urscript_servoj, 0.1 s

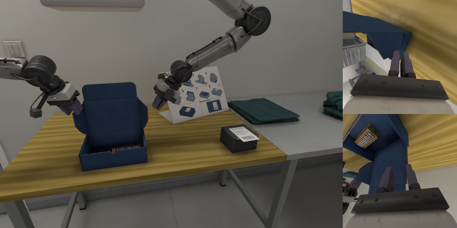R joints 21 49 -97 131 39 -65 -73, 65 -131 219, -37 27 -89, -40 -91 -11, 30. L joints 3 64 -93 126 11 -28 -93, 26 182 194, -10 -57 -82, -10 82 -56, 8. Torso joints 648. Base. Camera 775 89 480, -90 19 -40, 21 98 -1
servoj([0.3580, 0.8505, -1.6856, 2.2881, 0.6796, -1.1408, -1.2655]) # right
rq_move(173) # right
servoj([0.0467, 1.1100, -1.6168, 2.2068, 0.1952, -0.4915, -1.6177]) # left
rq_move(234) # left
set_torso([0.648])
set_base([0.000, 0.000, 0.0000])

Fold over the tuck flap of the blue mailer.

servoj([0.3347, 0.8616, -1.6772, 2.3183, 0.5299, -1.0023, -1.3241]) # right
rq_move(189) # right
servoj([-0.0581, 1.0850, -1.5704, 2.1187, 0.0034, -0.3190, -1.6377]) # left
rq_move(242) # left
set_base([0.000, 0.000, -0.0003])
